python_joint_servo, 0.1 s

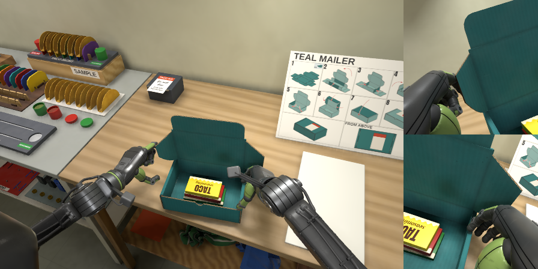R joints 53 44 -58 108 49 -61 62, 521 -105 922, -2 41 -91, 100 5 0, 67, tips 15 4 124, 22 85 125, 4 87 125, -13 81 122, -27 84 109. L joints 12 37 -29 126 -5 -48 62, 512 144 955, 60 -33 -73, -79 -10 -61, 41, tips 15 -9 118, 15 -85 118, 6 -44 74, -10 -40 66, -21 -39 60. Torso joints 424. Base. Camera 80 -206 1580, 65 31 -69, 37 -93 -7
right.servo_j([0.917, 0.769, -1.010, 1.881, 0.857, -1.068, 1.079])
right.gripper.move(0.067)
right.move_thumb(0.015, 0.004, 0.124)
right.move_index(0.022, 0.085, 0.125)
right.move_middle(0.004, 0.087, 0.125)
right.move_ring(-0.013, 0.081, 0.122)
right.move_little(-0.027, 0.084, 0.109)
left.servo_j([0.214, 0.638, -0.503, 2.195, -0.095, -0.839, 1.090])
left.gripper.move(0.041)
left.move_thumb(0.015, -0.009, 0.118)
left.move_index(0.015, -0.085, 0.118)
left.move_middle(0.006, -0.044, 0.074)
left.move_ring(-0.010, -0.040, 0.066)
left.move_little(-0.021, -0.039, 0.060)
torso.move(0.424)
base.move(0.000, 0.000, 0.000)

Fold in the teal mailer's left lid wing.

right.servo_j([0.911, 0.761, -1.021, 1.867, 0.858, -1.075, 1.077])
right.gripper.move(0.066)
right.move_thumb(0.015, 0.005, 0.124)
right.move_index(0.021, 0.085, 0.125)
right.move_little(-0.027, 0.084, 0.110)
left.servo_j([0.190, 0.496, -0.553, 2.200, -0.375, -0.915, 1.089])
left.gripper.move(0.040)
left.move_thumb(0.015, -0.008, 0.118)
left.move_index(0.016, -0.083, 0.118)
left.move_middle(0.006, -0.044, 0.075)
left.move_ring(-0.010, -0.040, 0.067)
torso.move(0.422)
